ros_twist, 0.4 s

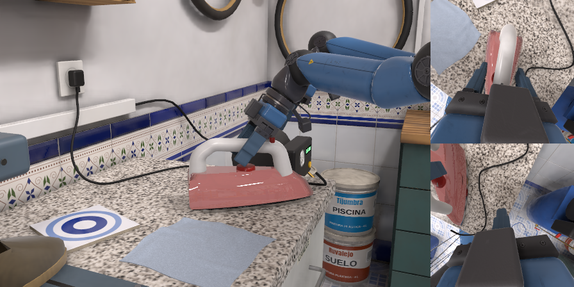R 528 -195 996, 40 29 -87, 57 -82 -1, 0. L 545 32 969, 51 30 -81, 51 -86 0, 64. Camera 205 874 1208, 42 -88 -23, -91 -42 -1

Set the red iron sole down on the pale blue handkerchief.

right_twist: {linear: {x: 0.000, y: 0.000, z: 0.000}, angular: {x: 0.00, y: 0.00, z: 0.00}}
right_gripper: {position: 0.000}
left_twist: {linear: {x: 0.001, y: 0.001, z: -0.002}, angular: {x: 0.00, y: 0.00, z: 0.00}}
left_gripper: {position: 0.024}
